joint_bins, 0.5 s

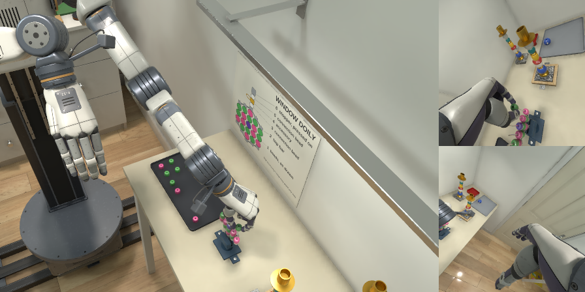R joints 102 2 -81 73 -116 90 -111, 618 90 494, 0 0 -100, 100 0 0, 96, tips 15 -12 123, 21 106 124, 4 106 125, -13 107 122, -28 104 102. L joints 51 16 -15 47 -5 -70 49, 741 386 176, 0 0 -100, -70 -71 0, 5, tips 15 -32 124, 16 -60 125, 7 -45 62, -10 -43 56, -22 -41 51. Torso joints 846. Camera 1181 33 1095, -57 35 -74, 47 88 6

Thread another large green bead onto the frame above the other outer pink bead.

128 128 128 128 128 128 128 255 128 128 128 128 128 128 128 128 128 128 128 128 128 128 128 128 125 127 111 125 144 133 0 128 128 128 128 128 128 128 128 128 128 128 128 128 128 128 128
